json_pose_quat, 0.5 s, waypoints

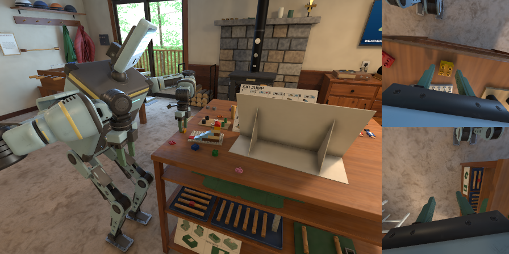R 400 -285 150, 0 1 -100, -18 98 1, 50. L 359 238 30, -1 1 -100, 5 100 1, 50. Base. Camera 839 -710 540, -37 82 -43, 91 41 0
{"right": {"position": [0.400, -0.285, 0.150], "rotation": [0.000, -0.091, 0.996, 0.003], "gripper": 0.050}, "left": {"position": [0.359, 0.238, 0.030], "rotation": [0.004, -0.023, -1.000, -0.003], "gripper": 0.050}, "base": [0.000, 0.000, 0.000]}

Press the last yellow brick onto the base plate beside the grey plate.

{"left": {"position": [0.359, 0.238, 0.020]}}
